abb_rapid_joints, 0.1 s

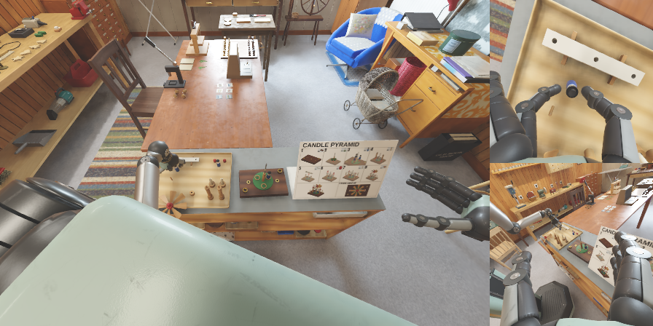R joints -29 68 32 116 -55 45 144, 426 -283 445, 25 93 -27, 94 -30 -14, 126, tips 0 -75 145, 23 74 147, 0 74 147, -23 74 147. L joints 1 12 37 82 -28 -72 122, 452 560 46, 22 18 -96, 65 -76 1, 31, tips 0 25 145, 23 -102 129, 0 -24 147, -23 -102 129. Torso joints 870. Base. Head 22 56. Camera 119 26 835, 52 21 -83, 38 -93 0
T_ROB_R: MoveAbsJ [-28.6,68.1,32.2,116.0,-54.6,45.5,143.8], vmax, fine, tool0;
T_ROB_R: g_MoveTo 126.1;
T_ROB_R: Set_thumb [0.0,-75.3,145.1];
T_ROB_R: Set_index [23.0,73.6,146.7];
T_ROB_R: Set_middle [0.0,73.6,146.7];
T_ROB_R: Set_ring [-23.0,73.6,146.7];
T_ROB_L: MoveAbsJ [1.3,12.3,37.2,82.4,-28.0,-72.0,121.8], vmax, fine, tool0;
T_ROB_L: g_MoveTo 31.4;
T_ROB_L: Set_thumb [0.0,25.2,144.7];
T_ROB_L: Set_index [23.0,-102.0,129.5];
T_ROB_L: Set_middle [0.0,-23.8,146.8];
T_ROB_L: Set_ring [-23.0,-102.1,129.4];
Set_torso [870.3];
Set_base [0.0,0.0,0.0];
Set_head [22.0,55.9];

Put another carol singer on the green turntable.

T_ROB_L: MoveAbsJ [1.0,12.9,36.0,80.6,-26.7,-70.1,121.5], vmax, fine, tool0;
T_ROB_L: g_MoveTo 31.5;
T_ROB_L: Set_thumb [0.0,25.4,144.7];
T_ROB_L: Set_index [23.0,-101.6,129.6];
T_ROB_L: Set_middle [0.0,-23.9,146.8];
T_ROB_L: Set_ring [-23.0,-102.4,129.1];
Set_head [21.9,55.7];
